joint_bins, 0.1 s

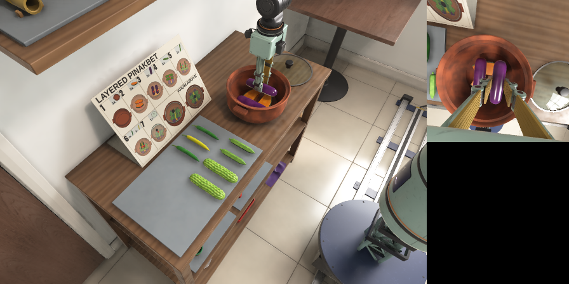R joints 3 43 113 0 25 -5, 731 -41 881, -1 0 -100, 3 -100 0, 35. Torso joints 156. Camera 358 786 1703, 35 -47 -81, -81 -59 -1

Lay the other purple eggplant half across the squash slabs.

128 131 128 128 125 128 40 128
